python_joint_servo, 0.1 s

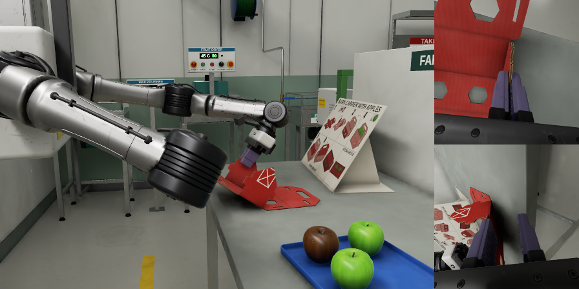R joints 67 37 -103 138 8 -99 12, 411 -116 925, 78 -1 -62, -62 0 -78, 30. L joints 79 7 -86 42 101 -112 37, 593 88 946, -57 0 -82, 1 100 0, 2. Torso joints 340. Base. Camera 247 -994 1209, 22 96 -18, 97 -23 -2
right.servo_j([1.176, 0.642, -1.799, 2.410, 0.139, -1.733, 0.205])
right.gripper.move(0.030)
left.servo_j([1.381, 0.121, -1.499, 0.731, 1.765, -1.956, 0.652])
left.gripper.move(0.002)
torso.move(0.340)
base.move(0.000, 0.000, 0.000)

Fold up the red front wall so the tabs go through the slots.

right.servo_j([1.139, 0.476, -1.801, 2.339, 0.077, -1.841, 0.226])
left.servo_j([1.368, 0.097, -1.478, 0.677, 1.740, -1.982, 0.627])
left.gripper.move(0.000)
torso.move(0.343)
